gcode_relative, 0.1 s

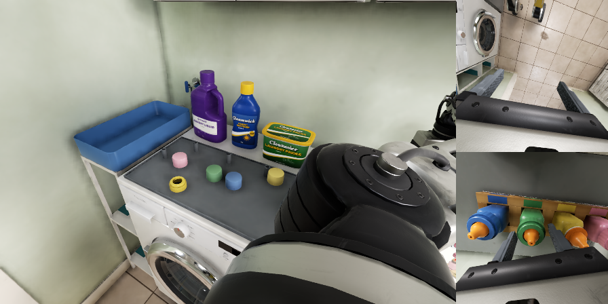R -186 -738 119, 0 -1 -100, 96 28 0, 64. L 379 140 451, 0 0 -100, 0 100 0, 110. Base. Head -63 34. Camera 80 -79 513, 37 -74 -56, -89 -45 0

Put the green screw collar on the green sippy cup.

T1 G91 G1 X0.0 Y0.0 Z0.0 A0.0 B0.0 C0.4 S63.9
